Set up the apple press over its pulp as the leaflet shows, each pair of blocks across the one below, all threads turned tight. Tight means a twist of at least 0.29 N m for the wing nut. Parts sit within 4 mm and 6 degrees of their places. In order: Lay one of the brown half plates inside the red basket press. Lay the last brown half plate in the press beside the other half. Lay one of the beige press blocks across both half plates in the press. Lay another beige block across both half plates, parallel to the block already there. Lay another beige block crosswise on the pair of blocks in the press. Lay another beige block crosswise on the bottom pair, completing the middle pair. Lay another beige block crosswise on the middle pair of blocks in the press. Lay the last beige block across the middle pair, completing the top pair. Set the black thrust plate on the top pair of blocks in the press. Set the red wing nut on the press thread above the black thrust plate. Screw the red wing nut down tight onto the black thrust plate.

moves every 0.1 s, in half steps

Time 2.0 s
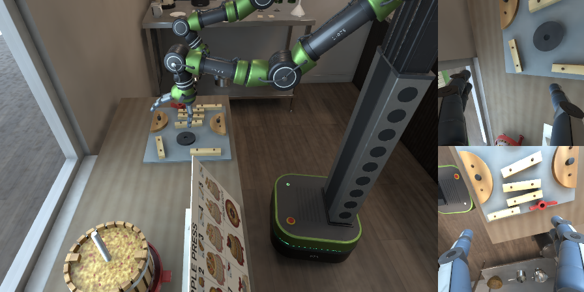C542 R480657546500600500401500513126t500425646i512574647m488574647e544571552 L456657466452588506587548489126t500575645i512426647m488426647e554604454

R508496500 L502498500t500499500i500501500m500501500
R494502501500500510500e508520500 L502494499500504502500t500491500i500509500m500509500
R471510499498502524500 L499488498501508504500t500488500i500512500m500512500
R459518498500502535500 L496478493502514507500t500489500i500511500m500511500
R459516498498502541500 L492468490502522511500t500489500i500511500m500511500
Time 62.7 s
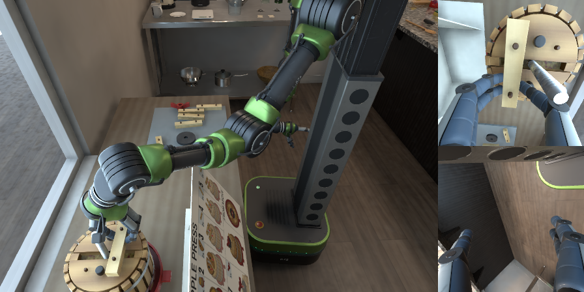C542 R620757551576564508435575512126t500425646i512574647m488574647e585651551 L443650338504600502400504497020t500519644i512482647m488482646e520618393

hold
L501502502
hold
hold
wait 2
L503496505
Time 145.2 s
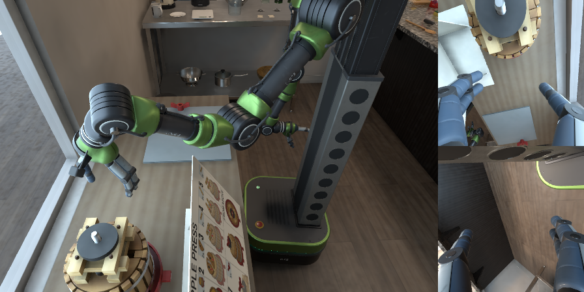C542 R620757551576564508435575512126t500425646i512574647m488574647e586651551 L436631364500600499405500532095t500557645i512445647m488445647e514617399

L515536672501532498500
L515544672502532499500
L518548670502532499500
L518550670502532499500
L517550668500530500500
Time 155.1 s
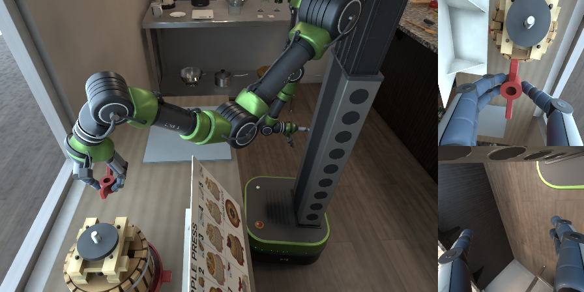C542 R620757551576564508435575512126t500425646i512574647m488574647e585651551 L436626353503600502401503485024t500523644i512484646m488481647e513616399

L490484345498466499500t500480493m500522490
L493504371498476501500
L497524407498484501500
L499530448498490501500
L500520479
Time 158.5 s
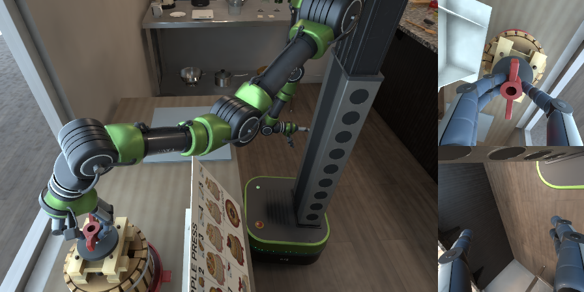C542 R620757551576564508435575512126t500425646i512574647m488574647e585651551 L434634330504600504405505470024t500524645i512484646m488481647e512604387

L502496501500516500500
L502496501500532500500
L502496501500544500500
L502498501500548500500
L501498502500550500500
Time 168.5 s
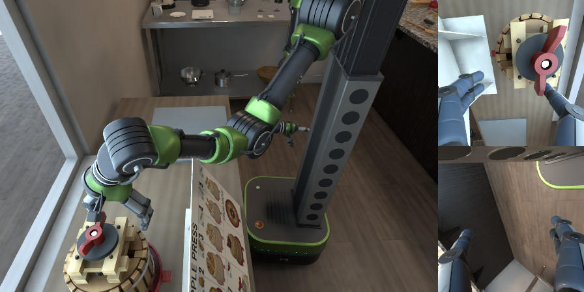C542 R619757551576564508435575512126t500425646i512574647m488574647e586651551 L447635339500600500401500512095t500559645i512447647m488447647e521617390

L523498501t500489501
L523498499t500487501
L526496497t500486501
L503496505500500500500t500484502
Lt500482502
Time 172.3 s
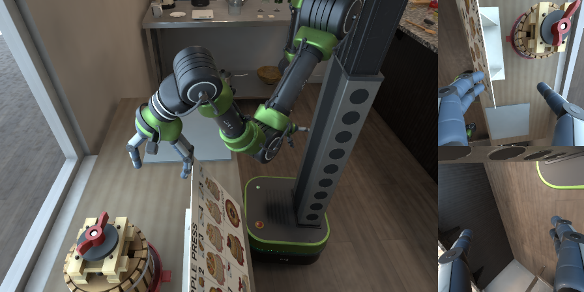C542 R620757551576564508435575512126t500425646i512574647m488574647e585651551 L470613357491599497401491510089t500554646i512447647m488447647e529627395

done
